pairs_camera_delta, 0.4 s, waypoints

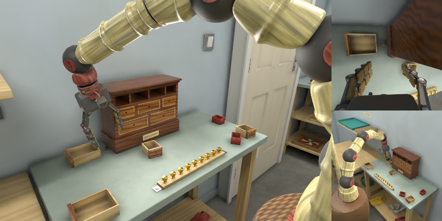R -207 82 777, 15 82 55, 75 -46 47, 93. Base. Camera 462, 0 -94 -35

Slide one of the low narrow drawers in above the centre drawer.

position x=-50 y=+10 z=-6 rotation rx=-0.5 ry=+25.4 rz=+14.9
